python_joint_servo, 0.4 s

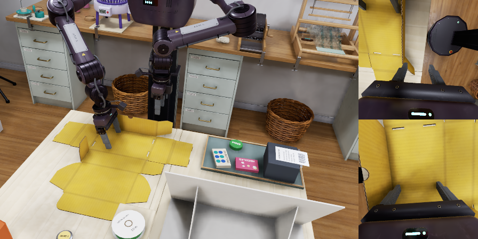R joints 70 24 -105 67 -51 3 45, 520 -85 17, 1 26 -97, 100 -3 0, 95. L joints 81 26 -107 103 -72 -13 74, 394 72 108, 1 0 -100, -100 4 -1, 56. Torso joints 908. Base. Camera 1446 263 804, -81 -8 -57, -15 99 8
right.servo_j([1.224, 0.419, -1.835, 1.178, -0.889, 0.044, 0.790])
right.gripper.move(0.095)
left.servo_j([1.421, 0.453, -1.861, 1.806, -1.252, -0.225, 1.294])
left.gripper.move(0.056)
torso.move(0.908)
base.move(0.000, 0.000, 0.000)

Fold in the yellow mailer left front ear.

right.servo_j([1.200, 0.395, -1.848, 1.131, -0.869, 0.054, 0.774])
right.gripper.move(0.096)
left.servo_j([1.296, 0.545, -1.946, 1.815, -1.118, -0.351, 1.190])
torso.move(0.907)
